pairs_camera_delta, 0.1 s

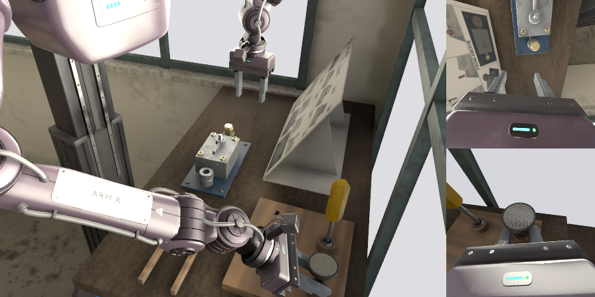R 175 236 659, 82 49 28, -9 59 -80, 32. L 74 -148 1010, 0 80 59, -87 -29 39, 60. Base. Camera 1463, 0 -80 -60

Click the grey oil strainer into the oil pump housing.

R: position x=-1 y=+0 z=+0 rotation rx=+0.0 ry=+0.1 rz=-0.2 grip=-32 | L: position x=+0 y=+0 z=+0 | base forward=+0 left=+0 turn_left=+0.0
